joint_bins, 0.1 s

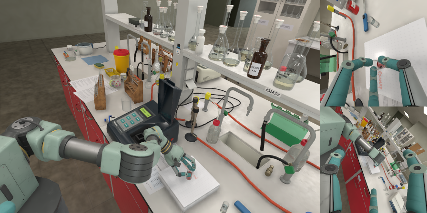R joints 76 38 -8 123 -87 98 -123, 317 -106 1424, -1 95 -30, 98 7 18, 142, tips 0 -82 147, 71 41 147, -71 41 147. L joints 93 -9 117 106 114 97 93, 589 421 1005, 76 -6 -65, -39 -84 -38, 17, tips 0 21 146, 9 -5 141, -17 -10 147. Torso joints 455. Camera 526 -158 1723, -13 82 -56, 98 19 5

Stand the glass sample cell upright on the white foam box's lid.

128 128 128 128 128 128 128 255 128 128 128 128 128 128 128 128 128 128 128 128 128 128 128 128 5 128 129 128 128 128 128 127 127 129 128
